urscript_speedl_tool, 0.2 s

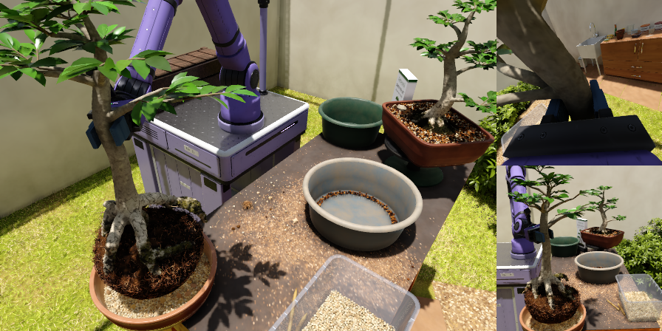R -277 310 555, 1 2 -100, -99 12 -1, 35. Camera 788, -1 57 82, 100 1 0

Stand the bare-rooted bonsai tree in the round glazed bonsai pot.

speedl(in_tool([-0.109, 0.015, 0.007, 0.00, 0.02, 0.02]), a=5)
rq_move(255)
